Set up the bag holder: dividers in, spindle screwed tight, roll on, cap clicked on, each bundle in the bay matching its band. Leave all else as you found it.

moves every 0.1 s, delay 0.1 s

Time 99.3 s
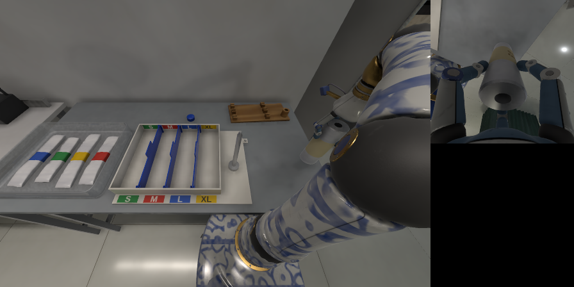C552 R594583329500600500600500499057t500465647i531519647m468519646e543531266 E500552

R472454500
R468458501
R464461501
R461463501
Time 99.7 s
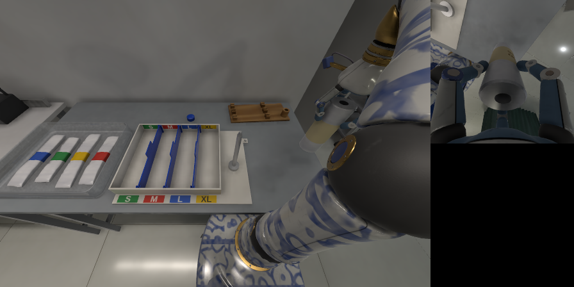C552 R582564329500600500600500500056t500465647i531519646m468519646e541531265 E500552

R459464501
R462468501i494495498
R476481501500500500500
R491494501
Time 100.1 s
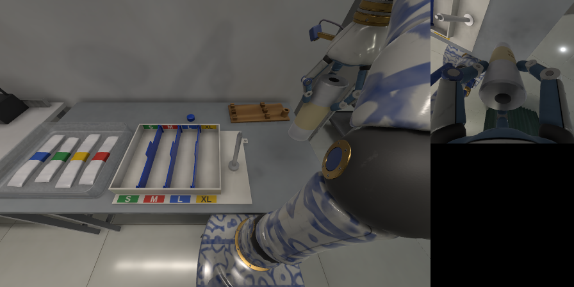C552 R567552330500600500600500500056t500465647i531519646m468519646e541531265 E500552

hold
hold
hold
hold
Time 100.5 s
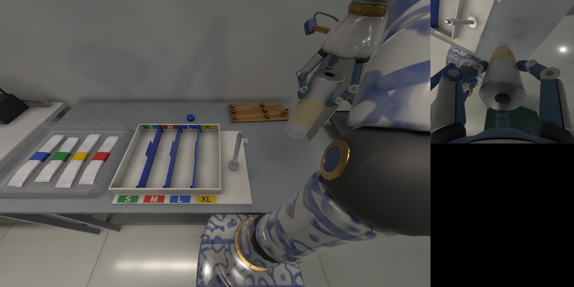C552 R565550330500600500600500500056t500465647i531518646m468519646e541531265 E500552

R500500500
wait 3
R495499500
R489498500501500500500
R479497500
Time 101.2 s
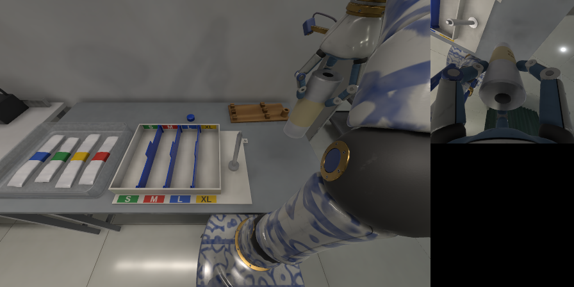C552 R564550330500600500600500500056t500465647i531518646m468519646e540531265 E500552

R471496500502500501500
R466495500i495495498m505495498
R466495500502500501500
R465495500502500501500
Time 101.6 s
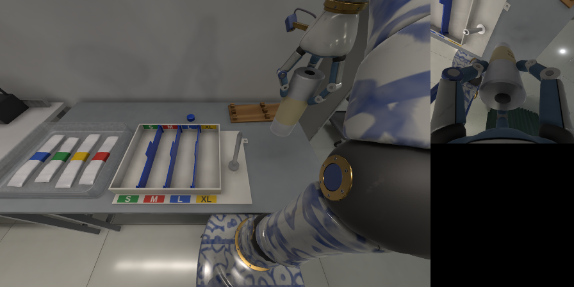C552 R552549330500600502600500500056t500465647i531518646m468518646e539530262 E500552

R466495500502500501500
R470495500502500501500
R476496500
R484497500501500501500
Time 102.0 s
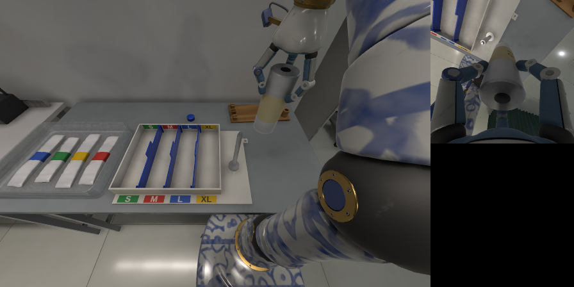C552 R537547330499600505600501500056t500465647i531517646m468518646e537530260 E500552

R491498500
R495498500
R497499500
hold
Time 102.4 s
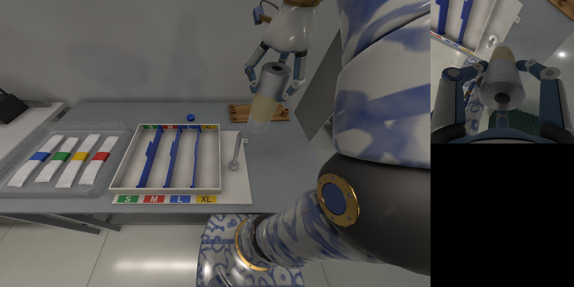C552 R534547330499600506600501499056t500465647i531517646m468518646e537531260 E500552

hold
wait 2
R494499498
R489499496
R485499495
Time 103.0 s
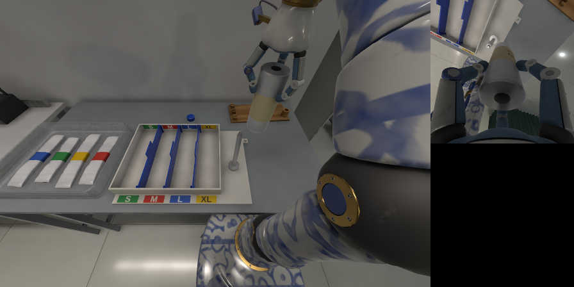C552 R533547330498600506600502500056t500465647i531517646m468518646e537531259 E500552

R485499495
R484500495
R485501495
R487501496
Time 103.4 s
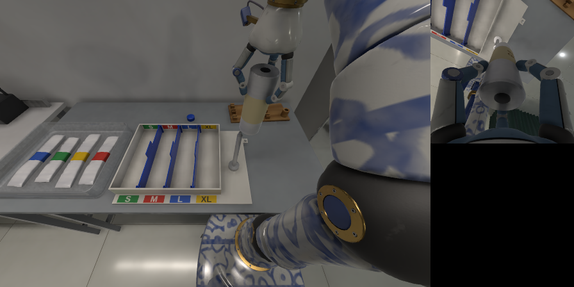C552 R527547328499600506600501500056t500465647i531517646m468518646e536531258 E500552

R489501497i494497499
R492502497
R494503498
R497504499
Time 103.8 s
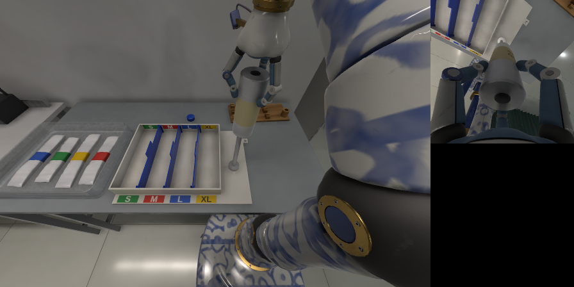C552 R522548326499600506600501499056t500465647i531518646m468518646e536531256 E500552

R499506500
R501507500
R501508500
R500507500
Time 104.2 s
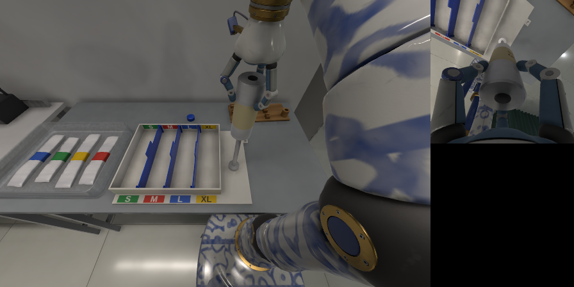C552 R522551326498600506600502500056t500465647i531518646m468518646e535531255 E500552

R500507499i495495499
R500507500
R500507500
R500507501
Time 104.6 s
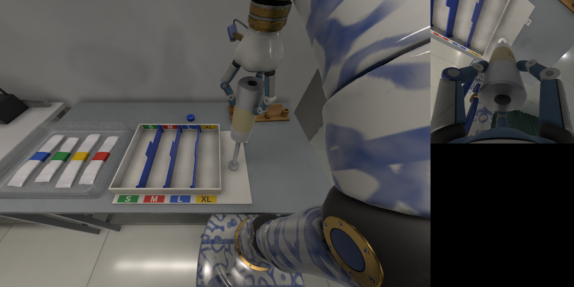C552 R522554326498600506600502500056t500465647i531518646m467518646e535531253 E500552

hold
hold
hold
R500500502m508497499
R500498502
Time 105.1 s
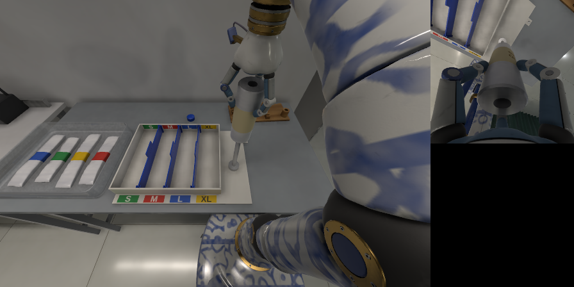C552 R522554326498600506600502500057t500465646i532518646m466518646e535531253 E500552

R500497502
R500496501
R499496501i492496498
R499498502
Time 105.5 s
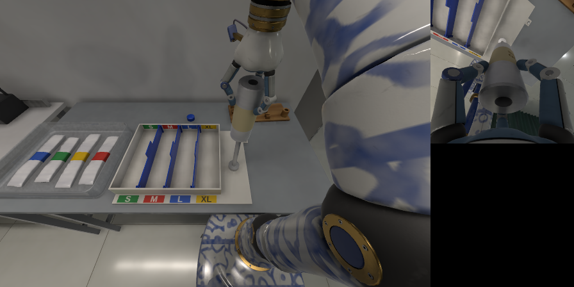C552 R522553327498600506600502500057t500465646i533518647m467519646e535531254 E500552

hold
hold
R500502499
R500505499
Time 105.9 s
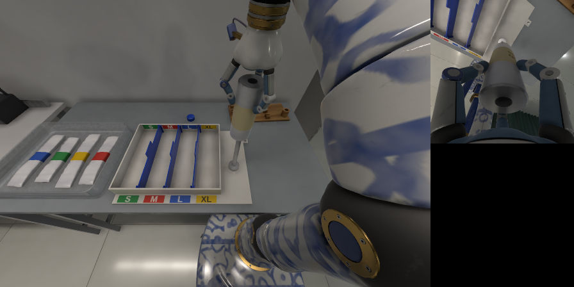C552 R521553327498600506600502500057t500465646i532518647m467519646e535531254 E500552

R501506500
R501507501i493497498m507496499
R500507501
hold
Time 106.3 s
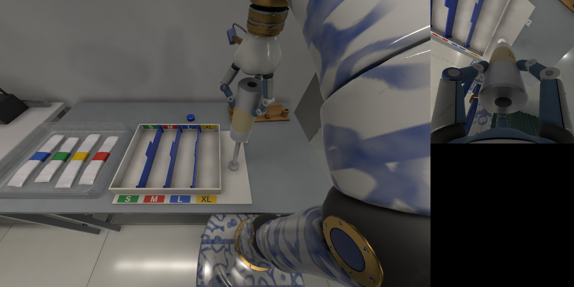C552 R522556327498600506600502500057t500465647i532518647m467518646e535531253 E500552

R500500499
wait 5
R500499500
hold
hold
R499504502499500500500
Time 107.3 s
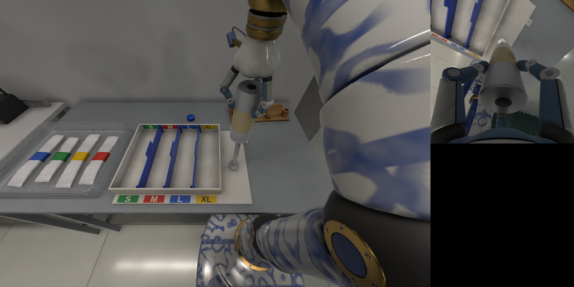C552 R521556327498600506600502500056t500465646i531518646m468518646e535531253 E500552

R499511504497500499500
R499522506496499499500
R499531506496499499500
R499540503
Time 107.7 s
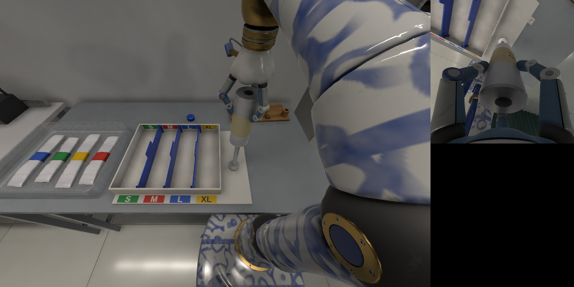C552 R521565329500600500600500500056t500465646i531518646m468518646e535531254 E500552

R500545501
R500547499
R500546499
R500544500500500500500
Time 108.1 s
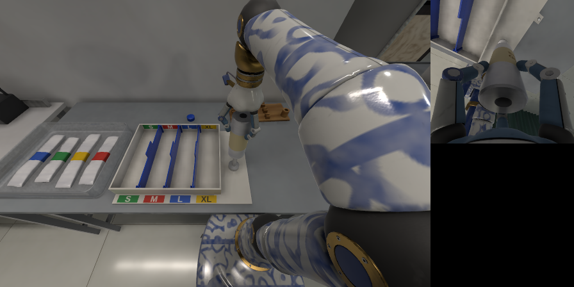C552 R521585329500600500600500500056t500465646i531518646m468518646e535531250 E500552

R501541500i493497498m507498498
R501533500
R500522499
R500514499
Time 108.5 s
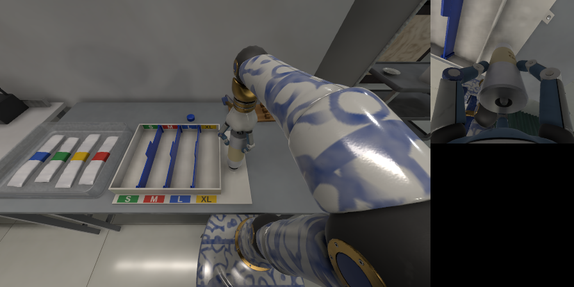C552 R521599329500600499600500500056t500466646i531518646m468519646e535531250 E500552

R500510500
R500506500
R500503500
hold
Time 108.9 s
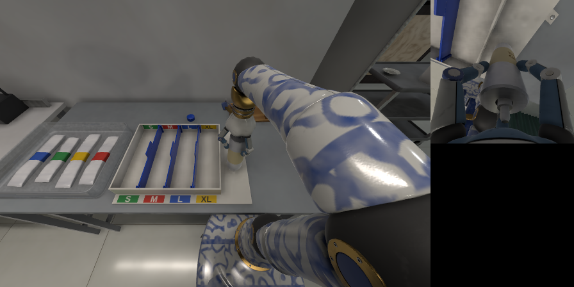C552 R521602329500600500600500500055t500466646i531518646m469519646e535531250 E500552

hold
R500502500t500503499i494497498m505497499
Rt500501500i498499500m502499500
Rt500499500i501500500m499500500
Rt500499500i501501500m499501500
Rt500498500i501501500m498501500
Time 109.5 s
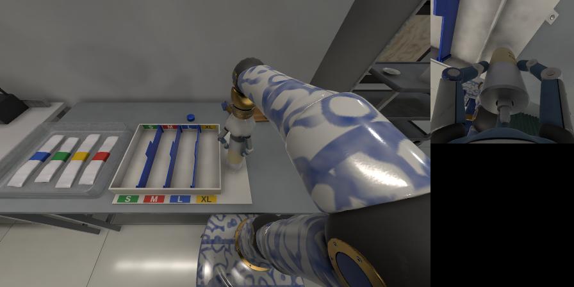C552 R521603329500600500600500500058t500465646i533519646m468519646e535531250 E500552

Rt500497500i502501500m498501500
Rt500493500i505503500m495503500
Rt500493500i505503500m494503500
Rt500494500i503502500m496502500
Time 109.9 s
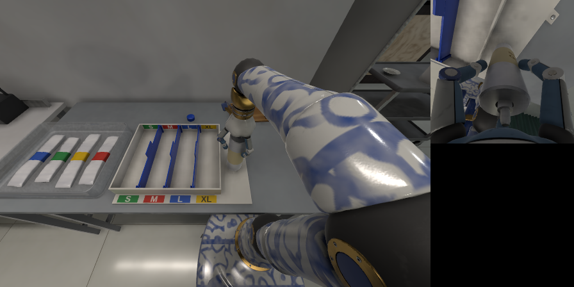C552 R521603329500600500600500500069t500459646i537521646m463522646e535531250 E500552

hold
R500499500
R500494500
R500488500
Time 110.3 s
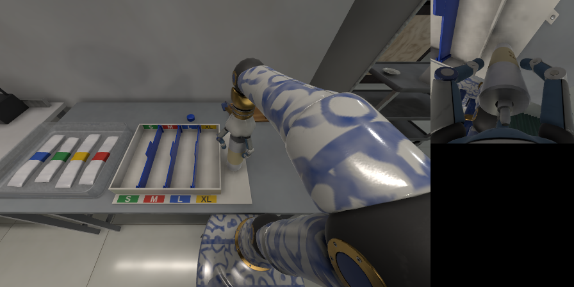C552 R521602329500600500600500500072t500456646i538522646m462523646e535531250 E500552

R500478500
R500467500
R501459500
R501457500
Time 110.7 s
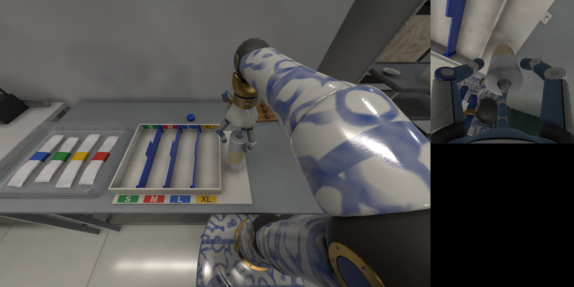C552 R521589329500600500600500500072t500456646i538522646m462523646e535531250 E500552

R500463500
R500472501
R500483501
R500490500
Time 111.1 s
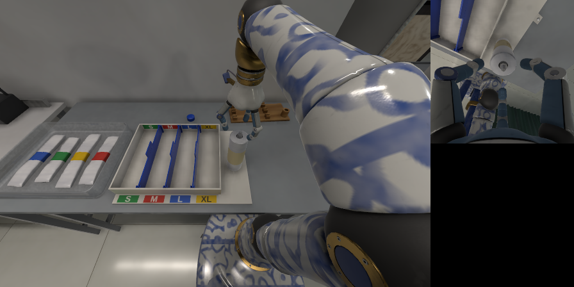C552 R521577329500600500600500500072t500456646i538522646m462523646e535531251 E500552

R500495500
R500497500
hold
R500499500
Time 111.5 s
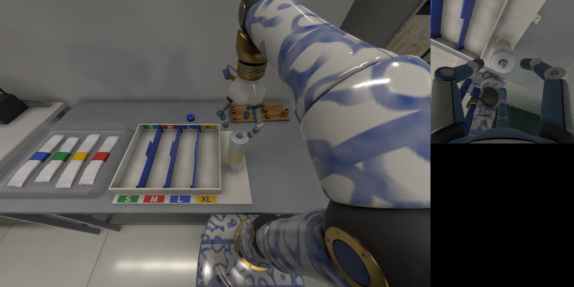C552 R521576329500600500600500500072t500456646i538522646m462523646e535531252 E500552

hold
hold
hold
B500503500
B500507500
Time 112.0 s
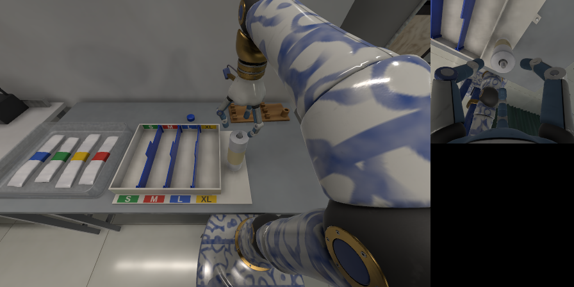C552 R521575329500600500600500500072t500456646i538522646m462523646e535531252 E500552

B500513500
R499500500 B500519500
B500525500
B500529500
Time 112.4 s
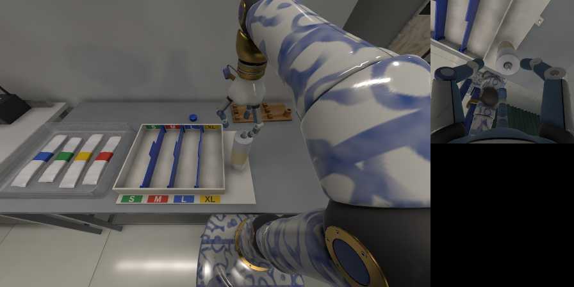C552 R521575329500600500600500500072t500456646i538522646m462523646e535531252 E500552

B500533500
B500538500
B500542500
B500546500
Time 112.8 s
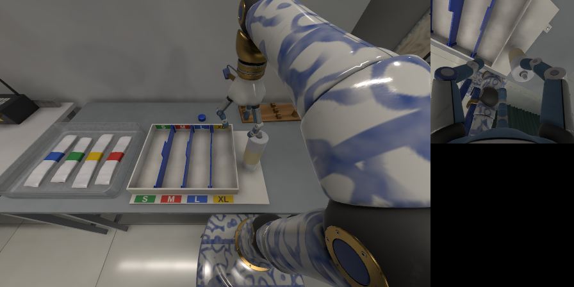C552 R521576329500600500600500500072t500456646i538522646m462523646e533531252 E500552

B500549500
B500551499
B500552499
B500553500
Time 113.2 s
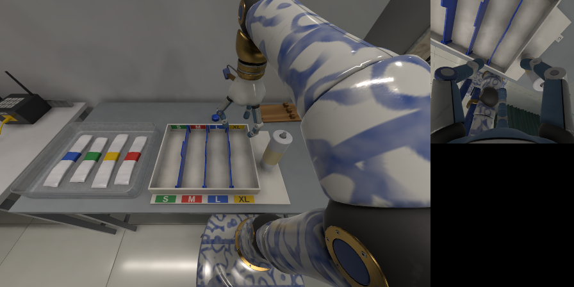C552 R521575329500600500600500500072t500456646i538522646m462523646e533531252 E500552

B500555500
B500555500
B500555500
B500553500
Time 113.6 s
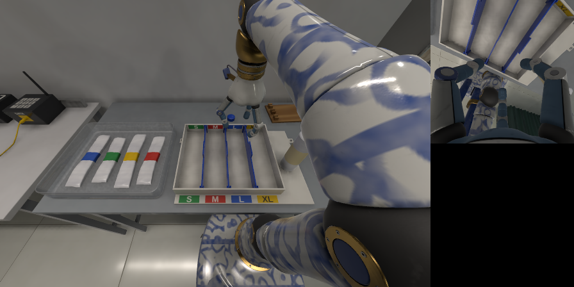C552 R521575329500600500600500500072t500456646i538522646m462523646e532531252 E500552

B500552500
B500549500
B500547500
B500543500
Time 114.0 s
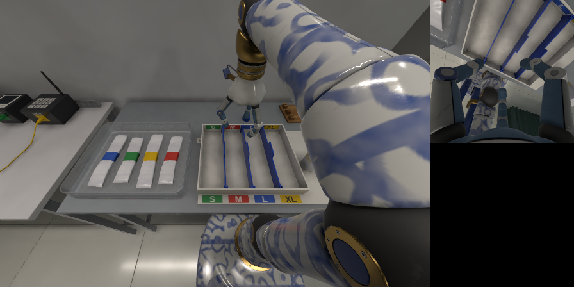C552 R521575329500600500600500500072t500456646i538522646m462523646e533531252 E500552

B500540500
B500535500
B500531500
B500526500
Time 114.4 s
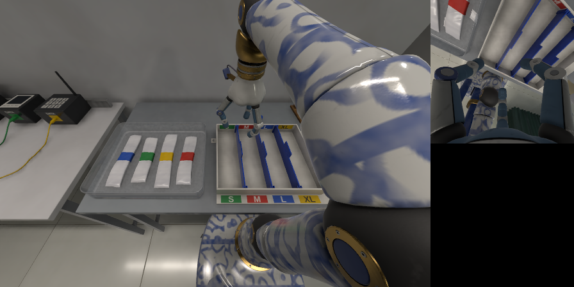C552 R521575329500600500600500500072t500456646i538522646m462523646e534531252 E500552

B500521500
B500515500
B500510500
hold
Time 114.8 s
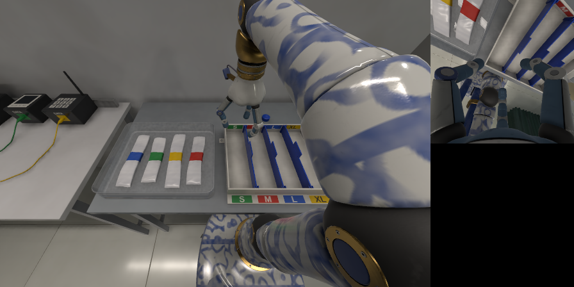C552 R521575329500600500600500500072t500456646i538522646m462523646e535531252 E500552

hold
hold
hold
hold
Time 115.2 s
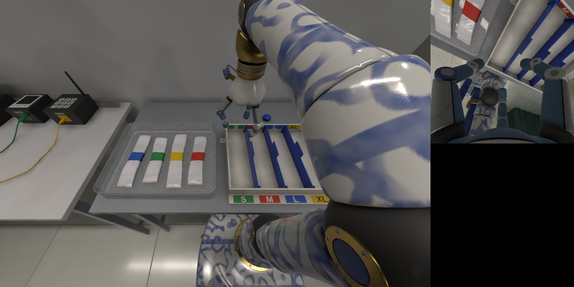C552 R521576329500600500600500500072t500456646i538522646m462523646e535531252 E500552

R503502505t500504500i497498500m503497500
R508505511t500503500i496498500
R514510521t500502500i499499500m501499500
R520514529t500502500i498499500m502499500
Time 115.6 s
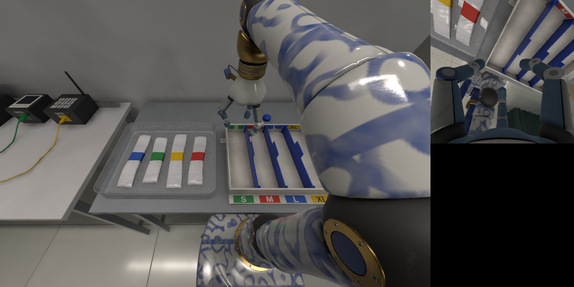C552 R523577332500600499600500500067t500459646i535521646m464521646e536531256 E500552

R525518537501500500500t500505499i494496499m506497499
R528519540t500501500i499499500m501500500
R528520541i501501501m500500501
R528520542i503502501m498501501
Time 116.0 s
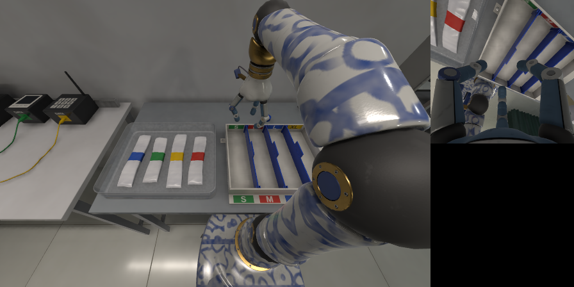C552 R532583346500600500600500500060t500462646i532519646m467519645e538531265 E500552

R528521542502500499500
R529520542
R529520542
R528520542
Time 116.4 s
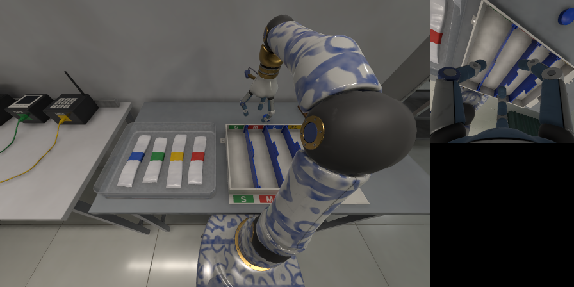C552 R545593365500600501600500500064t500460646i535520647m465520646e543534286 E500552

R528520542
R528520542502500500500
R528520542
R529520542
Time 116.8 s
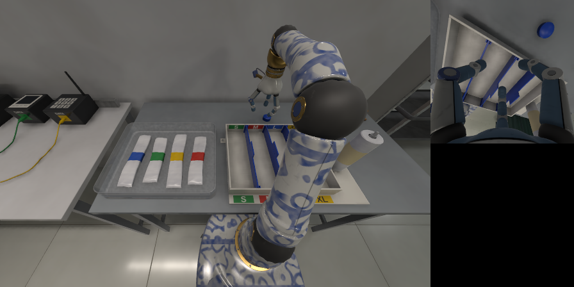C552 R556600380500600501600500500064t500460646i535520647m465520646e547540299 E500552

R529521542
R528523542
R526526540
R524529536
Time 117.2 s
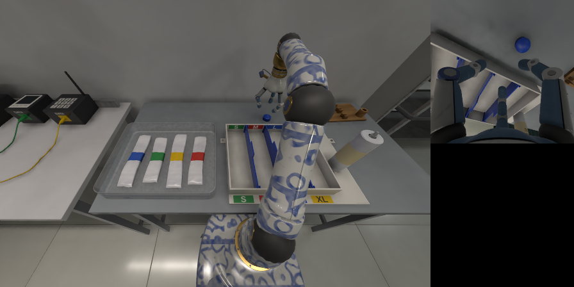C552 R569610400500600501600500500064t500460646i535520647m465520646e555558321 E500552

R519531528
R513530519500500500500
R507523509499500500500
R502515504
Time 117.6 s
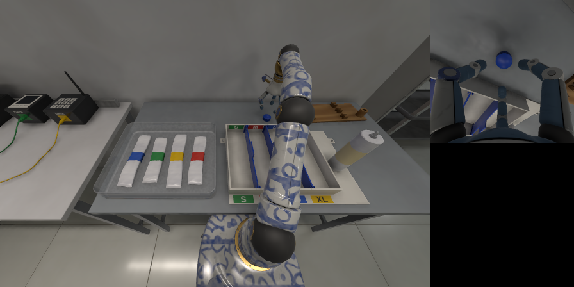C552 R576623410500600501600500500064t500460646i535520647m465520646e558571331 E500552

R500508501
R499504500500500500500
R500502500
hold
